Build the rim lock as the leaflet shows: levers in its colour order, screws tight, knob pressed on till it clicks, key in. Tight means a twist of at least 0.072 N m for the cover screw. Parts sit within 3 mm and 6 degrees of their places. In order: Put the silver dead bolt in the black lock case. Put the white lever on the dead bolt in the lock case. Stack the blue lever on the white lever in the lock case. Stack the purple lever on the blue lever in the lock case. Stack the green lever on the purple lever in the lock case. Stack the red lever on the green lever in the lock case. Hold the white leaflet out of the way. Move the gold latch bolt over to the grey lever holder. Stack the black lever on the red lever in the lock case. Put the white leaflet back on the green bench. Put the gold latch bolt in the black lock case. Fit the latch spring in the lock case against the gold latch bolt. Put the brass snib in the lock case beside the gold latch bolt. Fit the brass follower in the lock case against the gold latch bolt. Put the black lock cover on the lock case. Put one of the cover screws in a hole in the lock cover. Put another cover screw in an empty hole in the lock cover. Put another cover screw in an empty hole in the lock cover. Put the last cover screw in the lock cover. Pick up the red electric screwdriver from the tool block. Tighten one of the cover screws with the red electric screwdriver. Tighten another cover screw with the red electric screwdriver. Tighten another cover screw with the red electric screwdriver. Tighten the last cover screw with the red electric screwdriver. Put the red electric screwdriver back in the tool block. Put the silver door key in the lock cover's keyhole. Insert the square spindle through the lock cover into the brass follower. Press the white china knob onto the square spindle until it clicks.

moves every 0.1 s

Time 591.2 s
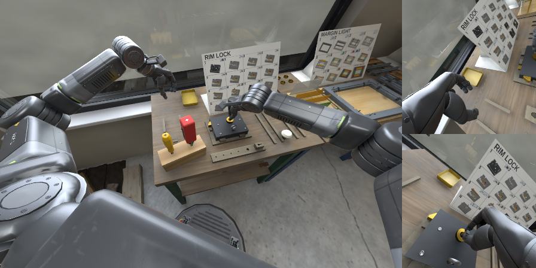C554 R534617364499600504482496598000t515537624i516555626m506545562r490543556l478542551e597560284 L462595380508599488460492409046t515483624i523423625m506423626r490460566l478461559e393562311 E521551

R501501499
R501501499
R500501499e499497501
R500501499
Rt501513496i503485494
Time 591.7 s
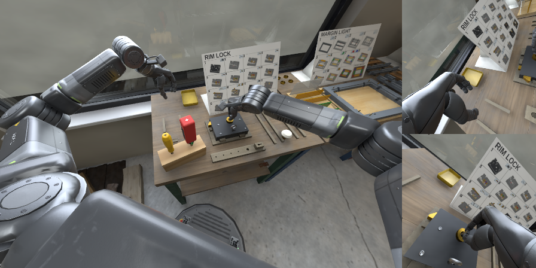C554 R534618364499600504482496598000t515537624i516555626m506545562r490543556l478542551e597559285 L462595380508599488460492409046t515483624i523423625m506423626r490460566l478461559e393562311 E521551

hold
hold
hold
hold
hold
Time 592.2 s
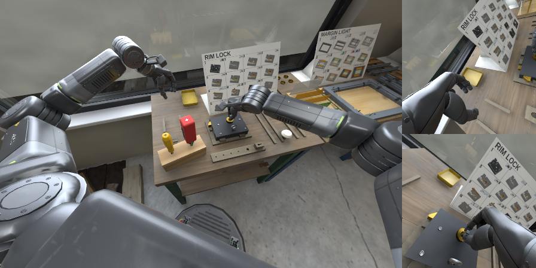C554 R534618364499600504482496598000t515537624i517554626m506545562r490543556l478542551e597559285 L462595380508599488460492409046t515483624i523423625m506423626r490460566l478461559e393562312 E521551

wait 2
Rt501507498i501492497
Rt501500500i500499500
Rt500499500i500501500
Rt500498500i500501500
Rt500498500i500502500
R501499499t500498500i500503500
Rt500496500i499506500m500499504r500498503l501498502
